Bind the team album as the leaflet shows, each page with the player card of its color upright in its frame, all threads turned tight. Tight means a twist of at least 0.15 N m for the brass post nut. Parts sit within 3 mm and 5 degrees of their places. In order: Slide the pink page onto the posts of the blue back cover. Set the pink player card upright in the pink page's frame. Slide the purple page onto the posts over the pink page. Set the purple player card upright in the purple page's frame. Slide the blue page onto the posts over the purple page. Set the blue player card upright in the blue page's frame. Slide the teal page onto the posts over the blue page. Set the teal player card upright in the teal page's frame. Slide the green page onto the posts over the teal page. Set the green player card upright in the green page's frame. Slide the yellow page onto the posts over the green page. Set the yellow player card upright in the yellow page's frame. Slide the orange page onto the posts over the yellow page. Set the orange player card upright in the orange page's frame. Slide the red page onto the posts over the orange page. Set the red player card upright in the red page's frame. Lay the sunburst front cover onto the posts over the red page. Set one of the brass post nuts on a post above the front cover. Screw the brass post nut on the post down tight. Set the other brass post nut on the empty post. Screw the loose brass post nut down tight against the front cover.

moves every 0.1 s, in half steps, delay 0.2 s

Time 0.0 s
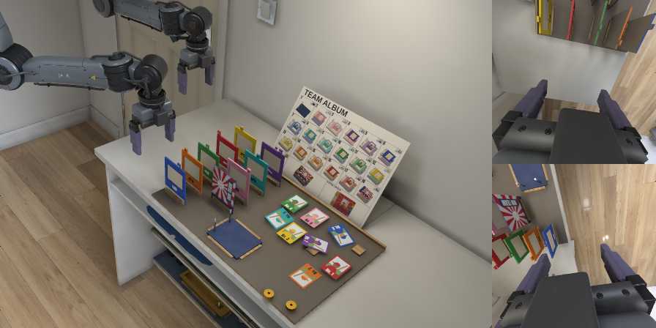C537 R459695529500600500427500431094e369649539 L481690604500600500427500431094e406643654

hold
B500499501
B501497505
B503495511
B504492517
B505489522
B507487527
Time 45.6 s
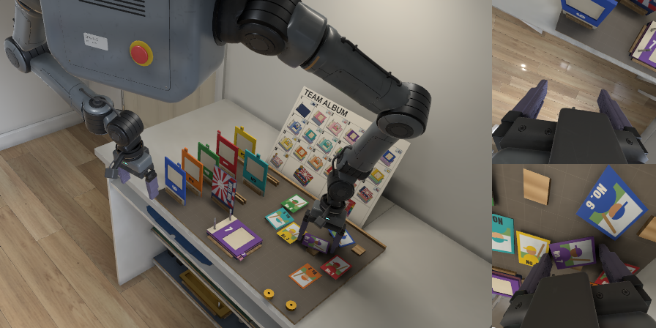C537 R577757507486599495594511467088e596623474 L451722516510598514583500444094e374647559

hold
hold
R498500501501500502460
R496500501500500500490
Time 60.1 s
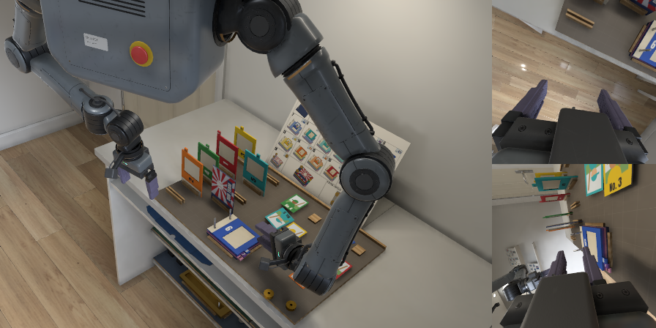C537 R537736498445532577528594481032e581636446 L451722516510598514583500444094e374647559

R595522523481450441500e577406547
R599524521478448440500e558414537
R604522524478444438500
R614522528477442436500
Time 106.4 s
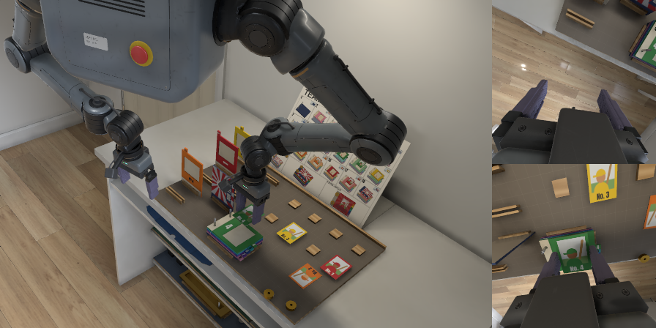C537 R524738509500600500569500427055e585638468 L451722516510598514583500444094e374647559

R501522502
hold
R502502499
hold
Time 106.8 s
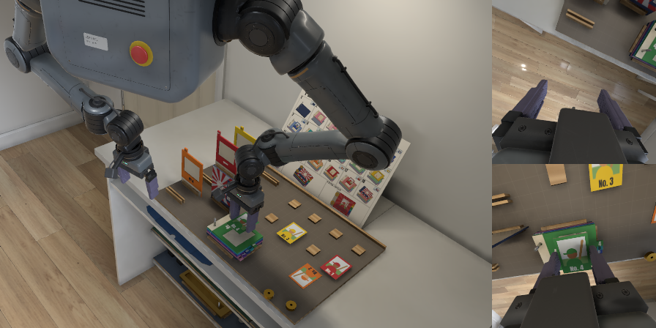C537 R523742508500600500569500427055e583640468 L451722516510598514583500444094e374647559

R500500500
R499502498
R493512494
R489524487498498501500
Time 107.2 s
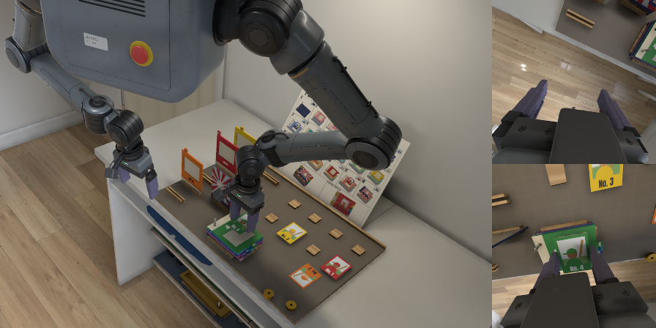C537 R523743508500600500569500428055e583640468 L451722516510598514583500444094e374647559

R489526489
R493520494e496504506
R499516496e498502507
R500516500
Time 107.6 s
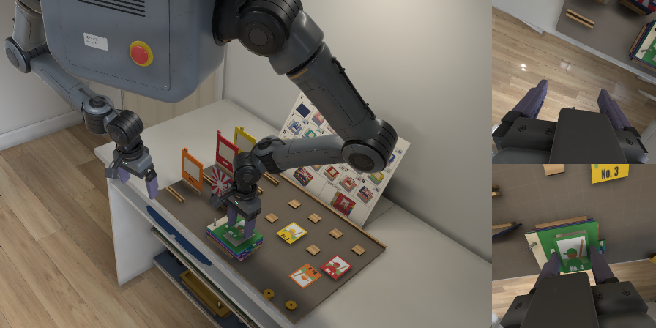C537 R521748506500600499570500428055e582641469 L451722516510598514583500444094e374647559

R500512500
R500508500
R500504500
hold
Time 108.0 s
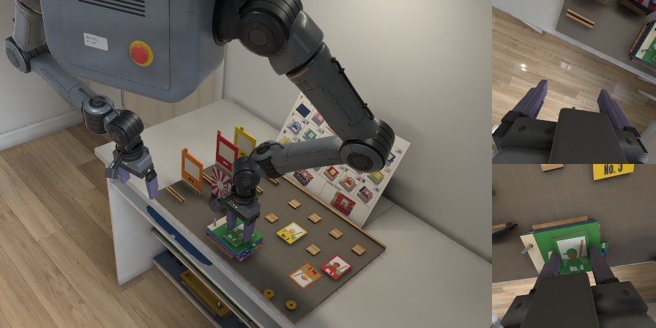C537 R521750505500600499570500428055e581642469 L451722516510598514583500444094e374647559

hold
hold
R500500500500500500510
R500500500500500500508
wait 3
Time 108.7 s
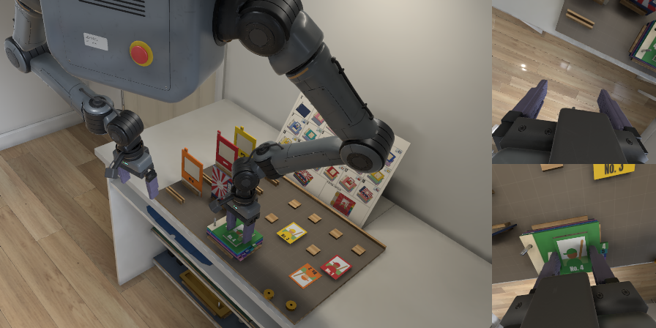C537 R521751505500600500570500428064e581642469 L451722516510598514583500444094e374647559

hold
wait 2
R500486500
R500470500
R502444499
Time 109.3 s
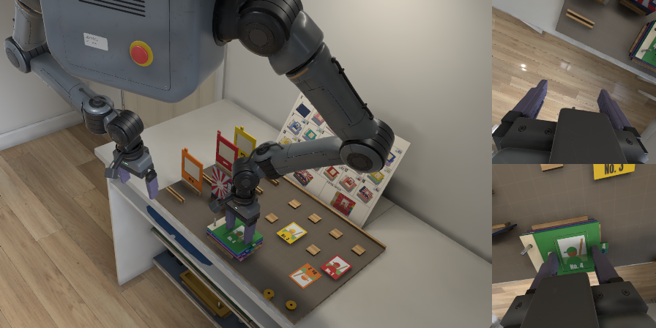C537 R521750505500600499570500428063e581642469 L451722516510598514583500444094e374647559

R500420500500500500467e520478492
R501400502e522478500
R501392504500498500500e514486509
R503412514500494500500e507496523
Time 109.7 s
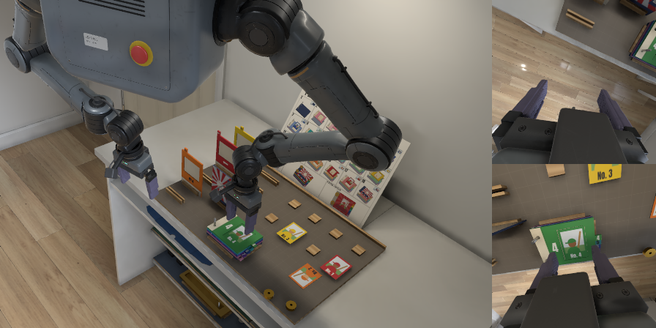C537 R521736505499600500570500428063e585637468 L451722516510598514583500444094e374647559

R505440524500488500500e497504531
R502454532500484500500e481522518
R505468550502476499500e485516538
R507482566502466499500e499498569
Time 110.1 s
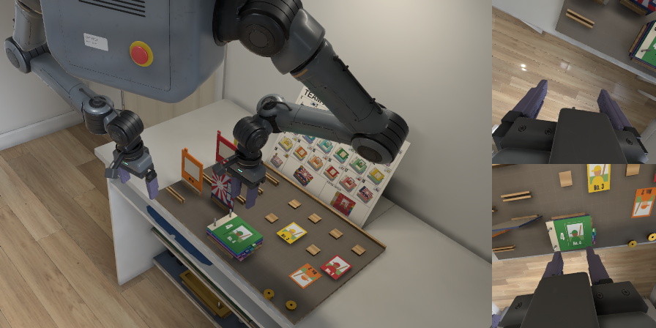C537 R521718509499600501574501433030e585638471 L451722516510598514583500444094e374647559

R511492588504458499500e509480589
R509502604504448499500e512466601
R510506619506440500500e511450610
R512506624506438500500e504452597
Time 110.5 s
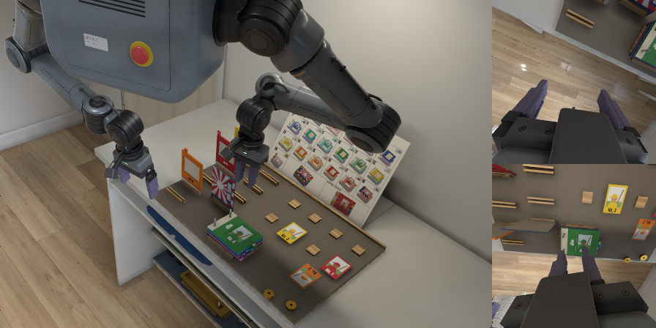C537 R523715525499600503590502456030e586635490 L451722516510598514583500444094e374647559

R512508624506438500500e490470579
R509508621506438500500e481482566
R509508621506436500500e476484563
R512506622507436502500
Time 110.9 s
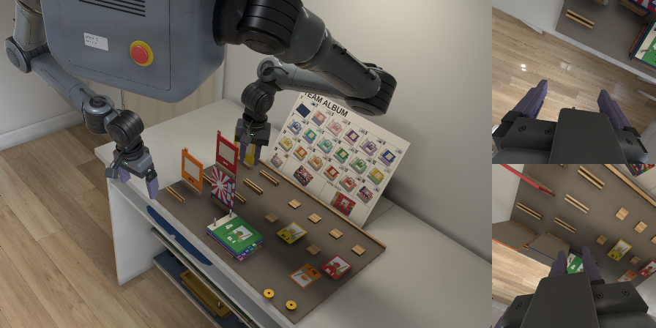C537 R525717553497600506600503503030e584627509 L451722516510598514583500444094e374647559

R511508620507438502500
R510508612506442500500
R507512598507450502500
R500520577510464505500
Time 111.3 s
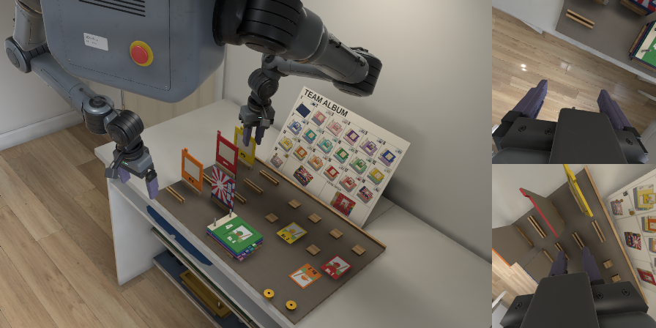C537 R528718579493599508588502548030e577624523 L451722516510598514583500444094e374647559

R495534553514476507500
R489546532518488512500
R486548518518496514500
R490536508513500512500
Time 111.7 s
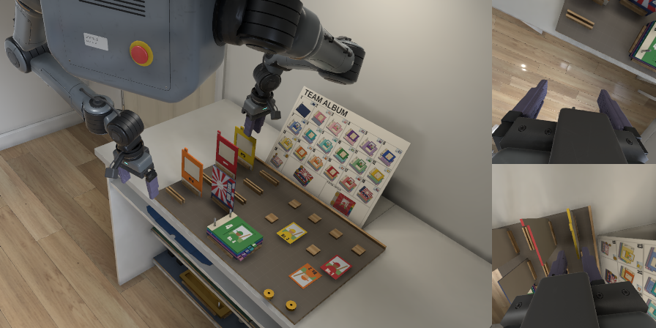C537 R527724595486598514573501569030e571625527 L451722516510598514583500444094e374647559

R495520504507502508500
R498508501
hold
hold
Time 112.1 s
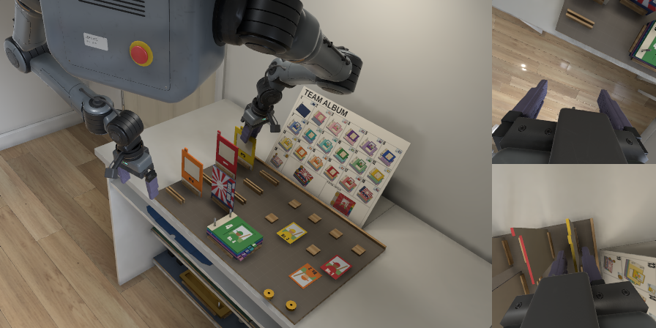C537 R525730598478595522573501569030e571629524 L451722516510598514583500444094e374647559

hold
R500500500500500500470
hold
hold
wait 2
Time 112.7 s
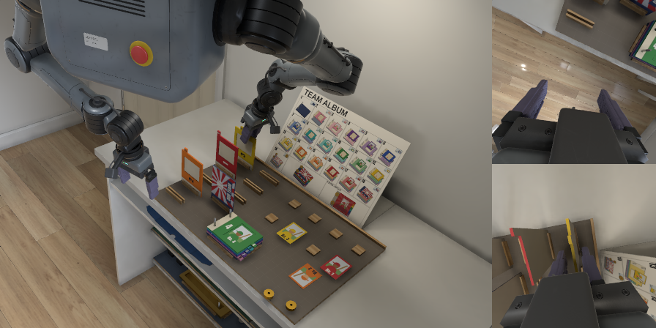C537 R525731597478595522573501569023e571629524 L451722516510598514583500444094e374647559

hold
R499500498500500500500
hold
hold
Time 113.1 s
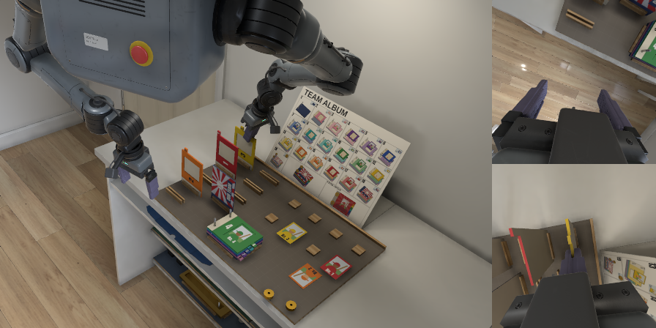C537 R525731598479595523573500569003e571629524 L451722516510598514583500444094e374647559

R497482499
R497460499
R500426500
R500400500
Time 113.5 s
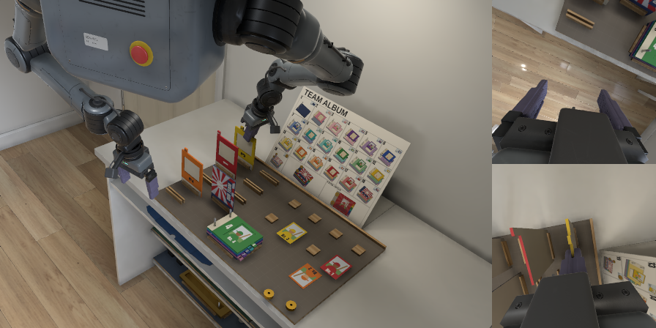C537 R525728597479595523573499569003e573627523 L451722516510598514583500444094e374647559

R503382501
R502378499
R502386493500502504500e533452498
R502402482499508509500
